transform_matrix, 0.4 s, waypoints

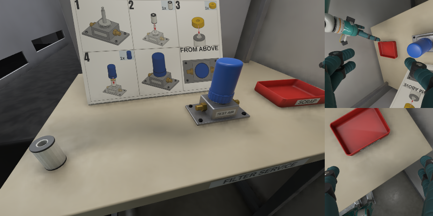R 442 -393 138, 35 -13 -93, -32 -95 1, 126, tips 0 -75 146, 12 74 147, -12 74 147. L 446 -107 305, -2 -77 -64, 14 63 -76, 81, tips 0 51 146, 12 -47 147, -12 -47 147. Base. Head 0 35. Camera 196 0 220, 82 0 -58, 0 -100 0
right matrix: 0.880 -0.318 0.354 0.442 -0.290 -0.948 -0.130 -0.393 0.377 0.012 -0.926 0.138; gripper: 0.126; thumb: 0.000 -0.075 0.146; index: 0.012 0.074 0.147; middle: -0.012 0.074 0.147
left matrix: -0.990 0.143 -0.019 0.446 0.106 0.635 -0.765 -0.107 -0.097 -0.759 -0.643 0.305; gripper: 0.081; thumb: 0.000 0.051 0.146; index: 0.012 -0.047 0.147; middle: -0.012 -0.047 0.147
base: 0.000 0.000 0.000
head: -0.001 0.618

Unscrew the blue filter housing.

right matrix: 0.880 -0.317 0.354 0.442 -0.290 -0.948 -0.129 -0.393 0.377 0.011 -0.926 0.138
left matrix: -0.631 0.776 -0.015 0.453 0.649 0.517 -0.557 -0.118 -0.424 -0.362 -0.830 0.263; gripper: 0.080; thumb: 0.000 0.049 0.146; index: 0.012 -0.048 0.147; middle: -0.012 -0.048 0.147
